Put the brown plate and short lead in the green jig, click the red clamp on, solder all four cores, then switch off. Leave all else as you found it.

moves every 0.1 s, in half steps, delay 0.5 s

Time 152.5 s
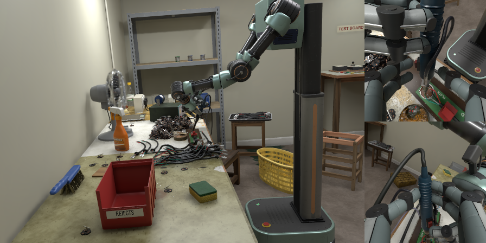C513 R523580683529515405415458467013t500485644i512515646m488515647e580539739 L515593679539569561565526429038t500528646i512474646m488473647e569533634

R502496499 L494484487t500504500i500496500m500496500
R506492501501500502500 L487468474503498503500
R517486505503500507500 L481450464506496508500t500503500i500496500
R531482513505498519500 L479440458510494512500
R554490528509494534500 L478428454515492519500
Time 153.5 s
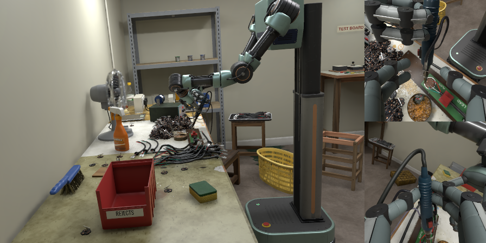C513 R526574685529518406418454466013t500485644i512515646m488515647e586543739 L511582673534568564566531432045t500532646i512469646m488469647e571535629

R541528573520472553500
R527530578520470551500
R514532581522466549500
R504532584521464548500 L503498500
R495534589522460546500
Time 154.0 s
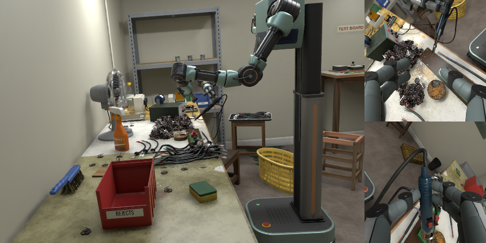C513 R545579698526544414452428449013t500485644i512515646m488515647e609550746 L506565664517562576563552443045t500532646i512469646m488469647e575539618

R488534590524458542500
R481536588524456540500
R479538586525456537500
R476544581526454535500
R471550575526450533500
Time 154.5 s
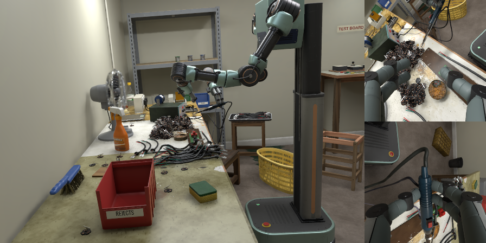C513 R551588719522569431503429430013t500485644i512515646m488515647e618550758 L505565664517562577563553443045t500532646i512469646m488469647e575538618

R456562554527450530500
R444574530526452525500
R437568482521462519500
R437556441514476511500
R444536414508488507500
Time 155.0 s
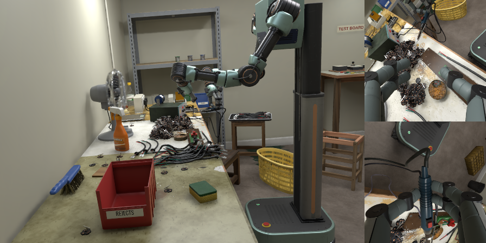C513 R546599742517588456552454428013t500485644i512515646m488515647e616547766 L505565664517562577563553443045t500532646i512469646m488469647e575538618

R456518414
R465508425
R475504440
R482502455
R488500469
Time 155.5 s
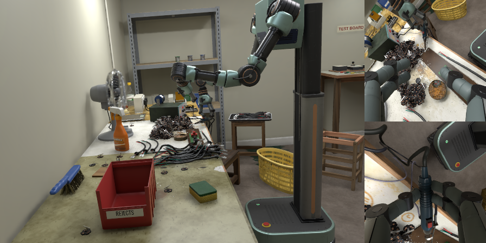C513 R532616745512597477581478446013t500485644i512515646m488515647e604549753 L505565664517562577563553443045t500532646i512469646m488469647e575538618

R493498482
hold
hold
hold
hold
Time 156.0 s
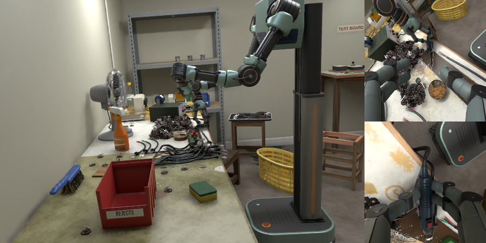C513 R523620728511597479583479447013t500485644i512515646m488515646e594547739 L506565664517562577563553443045t500532646i512469646m488469647e575539618

hold
hold
hold
hold
hold
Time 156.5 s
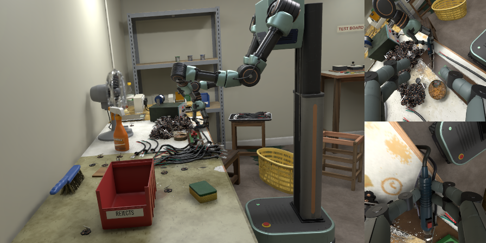C513 R522620726511597479582479447013t500485644i512515646m488515646e593546737 L506565664517562577563553443045t500532646i512469646m488469647e575539618

hold
Rt500530482i500474487m500473487 L493480498493478495500t500494500i500506500m500506500
R500494500t500520490i500483492m500482492 L486462496487458490500t500488500i500512500m500512500
R503474500t500497499i500503498m500503498 L479448494486448489500t500488500i500512500m500512500
R503450500500500503500t500477502i500521500m500521500 L475444492487448487500t500495500i500507500m500507500
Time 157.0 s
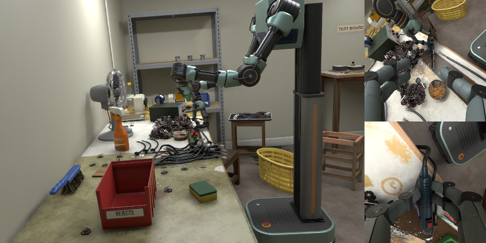C513 R522620726511597479582479447013t500485644i512515646m488515646e593546737 L506565664517562577563553443045t500532646i512469646m488469647e575539618

R503422497499506506500t500465501i500533500m500533500 L470436488490448485500t500489497i500508498m500508498
R506404495499516511500t500462501i500537501m500537501 L465430485493446485500t500496500i500503500m500503500
R508390494496526521500t500469500i500532500m500532500 L461428483494446487500t500490497i500507498m500508498
R512378493494534528500t500474500i500525500m500527500 L459424481497446487500t500501501i500500501m500501501
R512372493491540530500t500484500i500518499m500518499 L462426482500452487500t500493497i500505498m500506498
R508374491488544530500t500491499m500510499 L466438484500460490500t500504502i500499501m500498501
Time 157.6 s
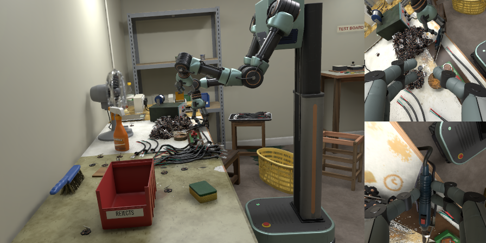C513 R522615726510597479583480447023t500480644i512520645m488519646e595547737 L501557662497569573583543463023t500521646i512480646m488481647e578541618

R496376488480548526500 L478460489501476494500
R480376485474552521500t500498500 L491482495500490497500t500505502
R458384483466554512500i500501500
R437390476457558504500
R420404474452558495500
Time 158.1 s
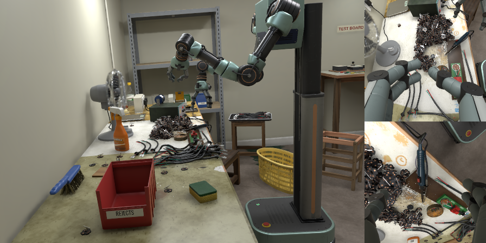C513 R522586724486596476570493429121t500430646i512568647m488569647e608550735 L490539658475573563595530504009t500513644i512486646m488487646e573537619

R416420475452552488500
R420436477455546482500
R428450481462538482500
R456470487476524489500
R485486494
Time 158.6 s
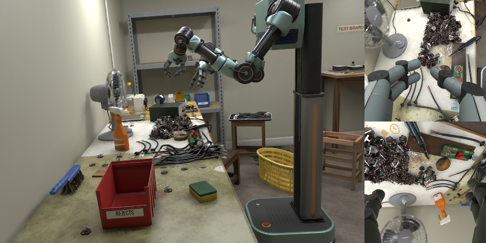C513 R514556720458585467532480407126t500427646i512572646m488572646e605549734 L487534656470574560595527514014t500516646i512485646m488485647e570535619

R502496499497502500500
hold
hold
hold
hold
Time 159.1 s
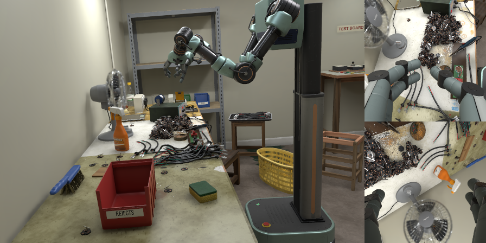C513 R495541714454577455494447415126t500427646i512572646m488572646e586543737 L486534656470574560595527514014t500516646i512485646m488485647e570535619

R503500500
R503500503
hold
hold
hold
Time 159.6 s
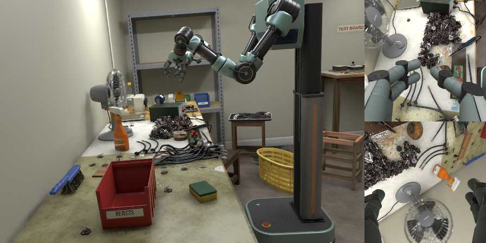C513 R495540714454577455493446416126t500427646i512572646m488572646e585543737 L487534656470574560595527514014t500516646i512485646m488485647e570535619

R502498499 B501501497
B503503488
B506506475
B510509460
B514512448
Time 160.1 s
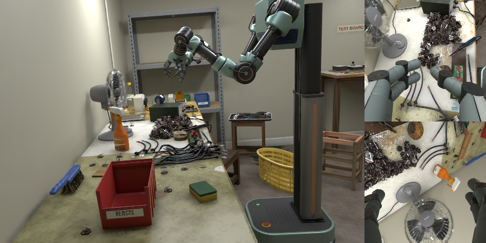C513 R494541714454577455493446416126t500427646i512572646m488572646e586543738 L487534656470574560595527514014t500516646i512485646m488485647e570535619

B517515437
B519516429
B520517425
B521517420
B520517423
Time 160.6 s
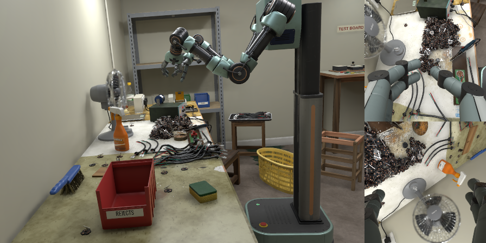C513 R495540723451577459486446417126t500427646i512572646m488572646e587543739 L482534666475574562596527506014t500516646i512485646m488485647e564535621

B519516425
B517515432
L503498500 B514513443
B512511454
B508508468
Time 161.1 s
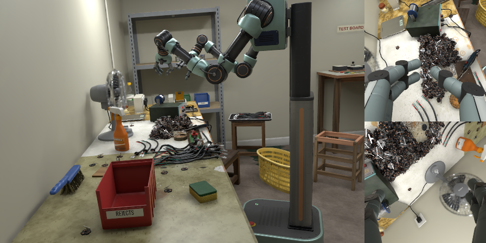C513 R499541751442577473465446423126t500427646i512572646m488572646e593543742 L473534699492574567594527481014t500516646i512485646m488485647e541535634

B505504481
hold
hold
hold
hold
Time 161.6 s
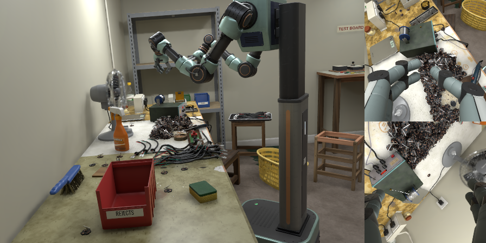C513 R509541772437577486450446432126t500427646i512572646m488572646e599543744 L472534728506574567588527461014t500516646i512485646m488485647e524535651

hold
hold
hold
hold
hold
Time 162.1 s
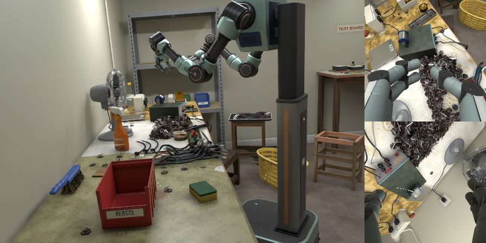C513 R511541774437577487448446433126t500427646i512572646m488572646e600543745 L473534730508574567587527460014t500516646i512485646m488485647e522535654

R502500499 L502500499
R502508499e498510501 L502508499e498508501
R502520499e498522501 L502520499e498522501
R502534499e498534501 L502532499e498534501
R502542499e500540500 L502542499e500540500
R503550500e504544499 L502550499e503544500
